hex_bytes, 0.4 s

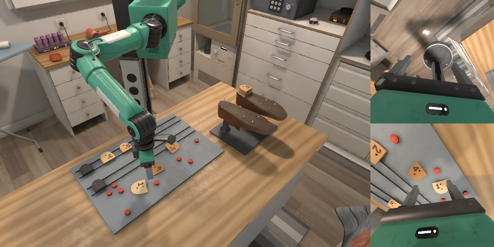R -134 708 570, 1 100 1, 20 0 -98, 74. L 232 426 1558, 0 100 0, -12 0 -99, 110. Base. Camera 797, 0 65 76, 100 0 0

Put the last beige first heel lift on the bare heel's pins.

64F8FE9DA8087F26F5547800800800800800800000800800800
